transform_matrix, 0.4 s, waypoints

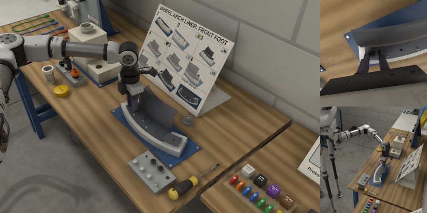R 742 -90 43, 0 0 -100, -52 -86 0, 26. Base. Camera 1 -598 814, 67 35 -66, 46 -89 0
matrix: 0.857 -0.516 0.000 0.742 -0.516 -0.857 0.005 -0.090 -0.003 -0.004 -1.000 0.043; gripper: 0.026
base: 0.000 0.000 0.000

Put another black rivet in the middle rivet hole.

matrix: 0.857 -0.516 0.001 0.739 -0.516 -0.857 0.006 -0.094 -0.003 -0.006 -1.000 0.059; gripper: 0.034
